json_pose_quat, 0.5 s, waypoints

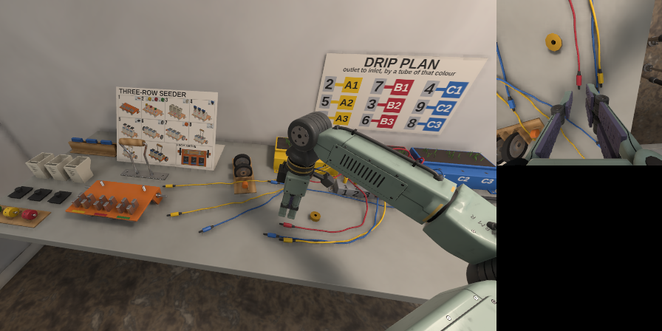R 656 -33 85, 1 7 -100, -100 8 0, 22. Base. Head 9 38. Camera 241 14 550, 78 12 -62, 16 -99 0
{"arm": {"position": [0.656, -0.033, 0.085], "rotation": [0.026, -0.677, 0.735, 0.023], "gripper": 0.022}, "base": [0.000, 0.000, 0.000], "head": [0.159, 0.665]}

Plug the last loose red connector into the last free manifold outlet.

{"arm": {"position": [0.656, -0.055, 0.029]}}
